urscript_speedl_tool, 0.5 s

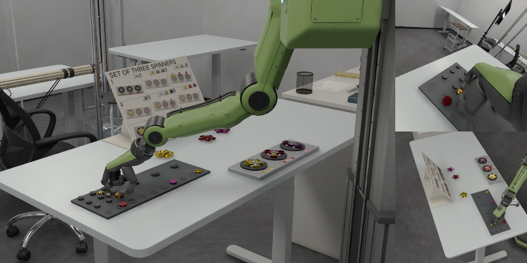R -222 644 1376, -6 99 -12, -91 0 42, 4, tips 17 33 107, 19 59 108, 7 44 67, -10 41 59. Camera 668, 0 32 95, 100 0 0

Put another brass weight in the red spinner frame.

speedl(in_tool([-0.175, -0.110, -0.090, -0.13, -0.04, 0.13]), a=5)
rq_move(255)
set_thumb([0.000, 0.000, 0.000])
set_index([0.000, -0.002, 0.000])
set_middle([0.000, 0.002, -0.005])
set_ring([0.000, 0.003, -0.004])
